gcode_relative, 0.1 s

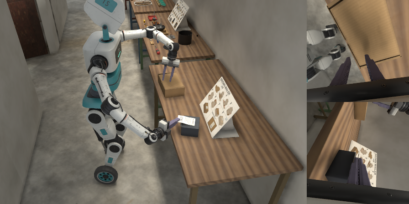R 566 -358 911, 59 80 -10, 6 7 100, 0. L 482 73 949, -18 -14 -97, 98 -1 -18, 45. Base. Camera 523 -1691 2039, -7 80 -60, 100 8 -1

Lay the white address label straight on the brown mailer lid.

T1 G91 G1 X-0.3 Y-0.6 Z10.0
